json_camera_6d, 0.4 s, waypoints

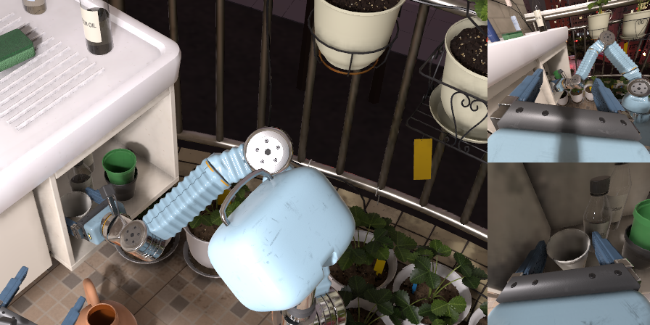R -374 98 1731, -75 -28 60, 64 -56 53, 86. L -317 211 1276, 32 -65 69, 88 47 4, 94. Camera 1432, 3 -67 -74
{"right": {"position": [-0.374, 0.098, 1.731], "rotation": [-0.187, -0.782, -0.594, 0.636, -0.558, 0.534], "gripper": 0.086}, "left": {"position": [-0.317, 0.211, 1.276], "rotation": [0.354, -0.596, -0.721, 0.880, 0.474, 0.039], "gripper": 0.094}}

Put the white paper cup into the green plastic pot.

{"right": {"position": [-0.373, 0.098, 1.731], "rotation": [-0.187, -0.782, -0.594, 0.636, -0.558, 0.534], "gripper": 0.064}, "left": {"position": [-0.317, 0.211, 1.276], "rotation": [0.355, -0.596, -0.721, 0.879, 0.475, 0.040], "gripper": 0.094}}
